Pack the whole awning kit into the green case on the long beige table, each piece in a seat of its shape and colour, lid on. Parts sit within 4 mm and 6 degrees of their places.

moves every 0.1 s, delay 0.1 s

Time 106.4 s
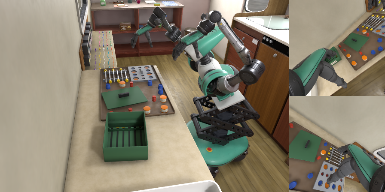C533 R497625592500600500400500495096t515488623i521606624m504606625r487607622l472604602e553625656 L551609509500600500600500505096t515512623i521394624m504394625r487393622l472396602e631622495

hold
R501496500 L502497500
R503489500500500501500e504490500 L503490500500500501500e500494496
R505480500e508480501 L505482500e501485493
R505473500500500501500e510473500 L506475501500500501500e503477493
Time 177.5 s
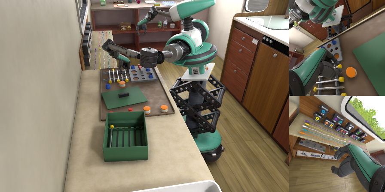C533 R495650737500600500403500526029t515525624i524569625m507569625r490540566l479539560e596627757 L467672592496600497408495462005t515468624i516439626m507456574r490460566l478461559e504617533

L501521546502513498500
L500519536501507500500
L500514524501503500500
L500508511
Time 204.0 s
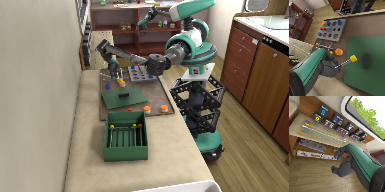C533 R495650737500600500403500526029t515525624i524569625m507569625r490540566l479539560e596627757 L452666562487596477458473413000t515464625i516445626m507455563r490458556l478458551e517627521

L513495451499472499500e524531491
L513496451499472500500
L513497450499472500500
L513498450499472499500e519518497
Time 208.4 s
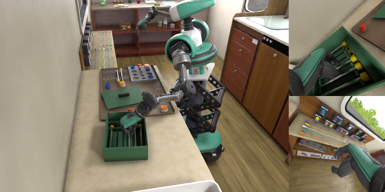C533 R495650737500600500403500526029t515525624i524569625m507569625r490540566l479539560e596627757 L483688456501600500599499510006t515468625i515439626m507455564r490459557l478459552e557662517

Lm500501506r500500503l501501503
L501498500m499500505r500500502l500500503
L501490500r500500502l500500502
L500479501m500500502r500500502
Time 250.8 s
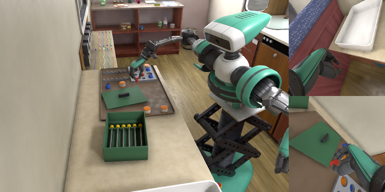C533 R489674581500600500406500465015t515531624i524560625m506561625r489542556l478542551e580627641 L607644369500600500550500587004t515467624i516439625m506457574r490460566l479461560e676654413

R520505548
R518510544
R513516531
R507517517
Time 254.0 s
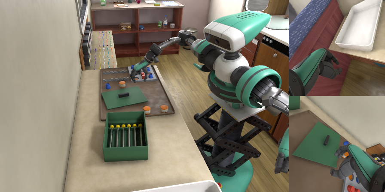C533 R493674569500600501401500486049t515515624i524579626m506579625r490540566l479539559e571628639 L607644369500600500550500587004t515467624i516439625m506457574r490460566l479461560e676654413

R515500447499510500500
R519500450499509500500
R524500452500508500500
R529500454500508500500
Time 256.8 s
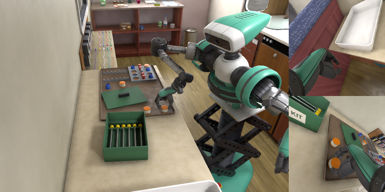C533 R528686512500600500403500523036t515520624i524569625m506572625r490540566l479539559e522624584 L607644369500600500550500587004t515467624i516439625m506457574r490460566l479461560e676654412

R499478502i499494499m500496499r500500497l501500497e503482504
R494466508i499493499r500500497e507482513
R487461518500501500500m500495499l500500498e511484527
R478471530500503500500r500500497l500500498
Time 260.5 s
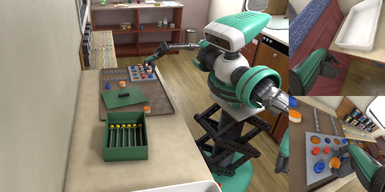C533 R510685624500600500414500550036t515520624i525570626m506572625r490543556l478542551e612643639 L607644369500600500550500587004t515467624i516439625m506457574r490460566l479461560e676654412

Rt500498500i500502500m500503500
Rt500495500i500507500m500506500r500499501l500499501
Rt500496500i499508500r500498504l500500503
Rt500498500r500499503l500499503
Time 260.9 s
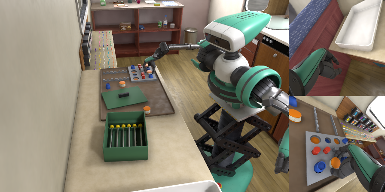C533 R510685624500600500414500550043t515517624i525574626m506576625r490543556l478541551e612643639 L607644369500600500550500587004t515467624i516439625m506457574r490460566l479461560e676654412

R500498500i499502499r500499507l501497504
R500489498l501498504
R498479494500499500500l501500502
R494474481500497500500r500500502l501500502e485500504
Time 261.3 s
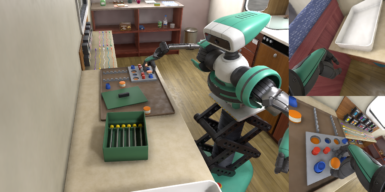C533 R510683624500600500414500550049t515515624i524579625m506579625r490540563l478539556e612643640 L607644369500600500550500587004t515467624i516439625m506457574r490460566l479461560e676654412

R490475467500494500500r500500502l500500502e474499506
R486484456500492500500e467494506
R485495450500492500500e462490505
R486500448499492500500e459489503
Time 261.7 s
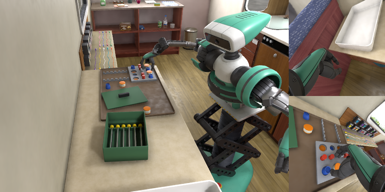C533 R506674611500600500410500543049t515515624i523579625m506579625r490540566l478539559e602641642 L607644369500600500550500587004t515467624i516439625m506457574r490460566l479461560e676654412

R487500448499491500500e458488500
R489500448500491500500l501500501e456488497
R490499448500491500500
R492500448500491500500
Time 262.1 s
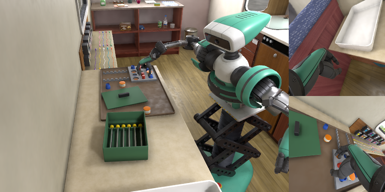C533 R500674588500600500405500531049t515515624i523579625m506579625r490541566l478539559e583636642 L607644369500600500550500587004t515467624i516439625m506457574r490460566l479461560e676654412

R494500447499491500500
R496500447499491500500
R498500447499490500500
R500500447500490500500
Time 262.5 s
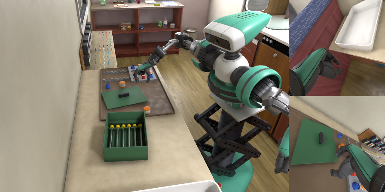C533 R497674565500600500402500518049t515515624i523579625m506579625r490541566l479539560e563629636 L607644369500600500550500587004t515467624i516439625m506457574r490460566l479461560e676654412

R502499447500491500500
R504499447499491500500e462484468
R505500447499490500500
R507499448500490500500
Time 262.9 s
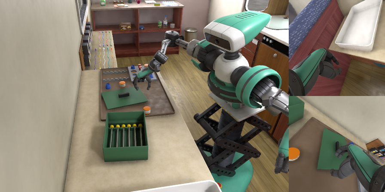C533 R498674545500600501400500506049t515515624i523579625m506579625r490541566l479539560e545623624 L607644369500600500550500587004t515467624i516439625m506457574r490460566l479461560e676654412

R509500448500490500500
R510502449499491500500e474492460
R510506452499492500500e478493462
R507511466499494500500
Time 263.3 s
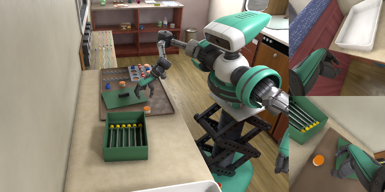C533 R501674519500600501401501489049t515515624i523579625m506579625r490541566l479539560e532619607 L607644369500600500550500587004t515467624i516439625m506457574r490460566l479461560e676654412

R504515482499496500500
R502510494
hold
hold
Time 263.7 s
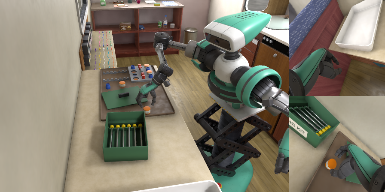C533 R503679509501600500401501483049t515515624i523579625m506579625r490541566l479539560e527620598 L607644369500600500550500587004t515467624i516439625m506457574r490460566l479461560e676654412

hold
R500507500
R500515500t500503500i500498500m500498500
R500515501t500505500i500496500m500495500
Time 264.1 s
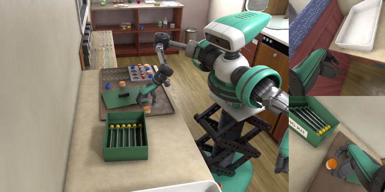C533 R504680509500600500401500483049t515515624i523579625m506579625r490541566l479539560e527620599 L607644369500600500550500587004t515467624i516439625m506457574r490460566l479461560e676654413

R500511501t500505500i500496500
R500507500t500504500i500496500m500495500
R500504500t500504500i500496500m500495500
R500502500t500504500i500496500m500495500
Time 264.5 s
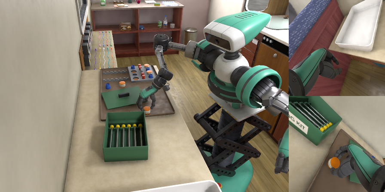C533 R504686509500600500401500483039t515520624i523575625m506573625r490541566l479539560e527623598 L607644369500600500550500587004t515467624i516439625m506457574r490460566l479461560e676654412

Rt500499500i500496500m500501500
Rt500501500i500501500m500499500
Rt500506499i500499500m500497499r500500499l500500499
Rt501512498i500497500m500494499r500500497l500500497
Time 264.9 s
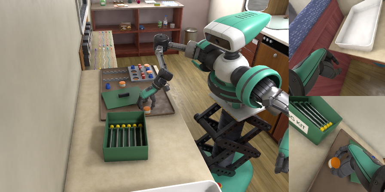C533 R503686509500600500401500483038t515519625i524572625m506572625r490541566l479539560e527623598 L607644369500600500550500587004t515467624i516439625m506457574r490460566l479461560e676654413

Rt501513497i499495499m500494498l501500497
R500495502t501513497i499494499m500493498r500500497
R499485506m500492498r500500497l501501497
R496480518500499501500e511490521
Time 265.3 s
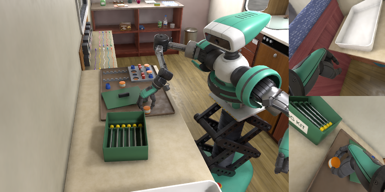C533 R503685510500600500401500483035t515522624i523571625m506572625r490540563l479539557e527623599 L607644369500600500550500587004t515467624i516439625m506457574r490460566l479461560e676654413

R494481535500498500500r500500497l500500498
R492487547500498500500r500500497l500500498
R491493552500497500500
R490498552500497500500t500514498r500501497l500501498
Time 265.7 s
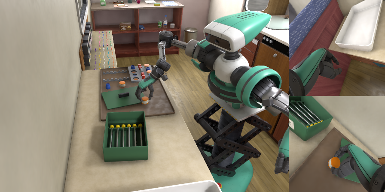C533 R500678525500600500402500480035t515522624i523571625m507571625r490540559l479540553e535621613 L607644369500600500550500587004t515467624i516439625m506457574r490460566l479461560e676654412

R490499552500497500500i500494499
R491500552501497500500
R490500552501498500500t501515497r500501499l500501499
R490499552500498500500
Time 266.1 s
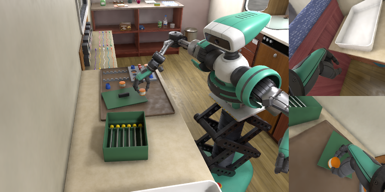C533 R496678548500600500403500476034t515522625i524571625m507572625r490541557l479541552e554627631 L607644369500600500550500587004t515467624i516439625m506457574r490460566l479461560e676654412

R490499552500497500500
R490500553r499501499e539512513
R490500553500498500500e535512509
R490499552500497500500e531512507
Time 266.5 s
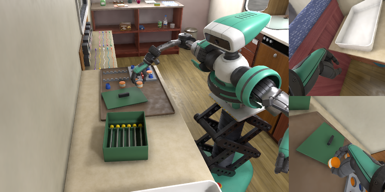C533 R492678571500600500404500473034t515522624i524571625m507572625r490542556l478542551e572632640 L607644369500600500550500587004t515467624i516439625m506457574r490460566l479461560e676654412

R490499552501497501500
R491501552501497500500
R491502551501497500500
R492504544e511505500
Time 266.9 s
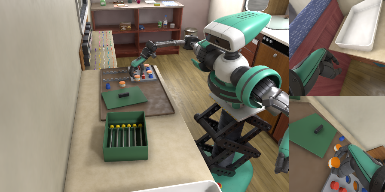C533 R488678594500600500405500468034t515522624i524571625m507572625r490542556l478542551e584636642 L607644369500600500550500587004t515467624i516439625m506457574r490460566l479461560e676654412

R494508532500499500500
R497507518500499500500
R499504507
hold
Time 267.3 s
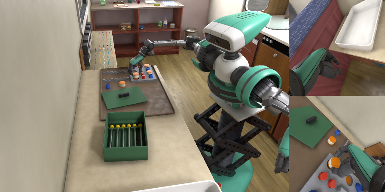C533 R486681606500600500406500466034t515522624i524571625m507572625r490542556l478542551e587637642 L607644369500600500550500587004t515467624i516439625m506457574r490460566l479461560e676654412

hold
R500502499
R500504499
R500506500
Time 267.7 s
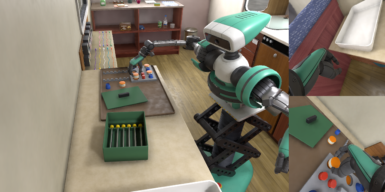C533 R485681606500600500406500466034t515522624i524571625m507572625r490542556l478542551e587637642 L607644369500600500550500587004t515467624i516439625m506457574r490460566l479461560e676654412

R500506500t502511498i499495499m499494498
R500506500t501504500i500498500m500498500
R500506500t500499500i500501500m500501500
R500504500t499499500i500501500
